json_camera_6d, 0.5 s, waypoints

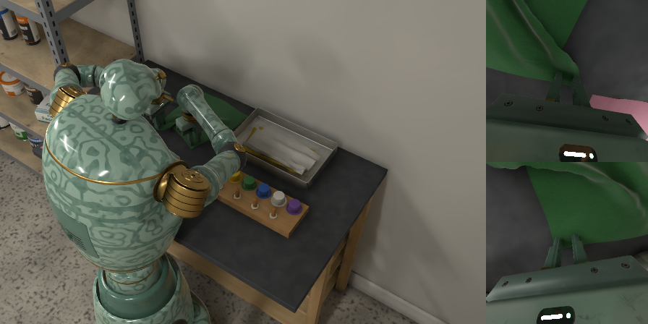R -175 -78 1942, 0 66 75, 82 -43 38, 20. L -309 -144 2001, 1 67 74, -58 61 -54, 20. Base. Camera 1413, 0 -66 -75
{"right": {"position": [-0.175, -0.078, 1.942], "rotation": [-0.568, -0.617, 0.545, 0.823, -0.425, 0.377], "gripper": 0.020}, "left": {"position": [-0.309, -0.144, 2.001], "rotation": [0.812, 0.430, -0.394, -0.583, 0.608, -0.538], "gripper": 0.020}, "base": [0.000, 0.000, 0.000]}

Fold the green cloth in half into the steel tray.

{"right": {"position": [-0.163, -0.066, 1.935], "rotation": [-0.661, -0.557, 0.502, 0.750, -0.495, 0.438], "gripper": 0.020}, "left": {"position": [-0.309, -0.142, 2.002], "rotation": [0.812, 0.429, -0.395, -0.583, 0.606, -0.541], "gripper": 0.020}, "base": [0.000, 0.000, -0.001]}
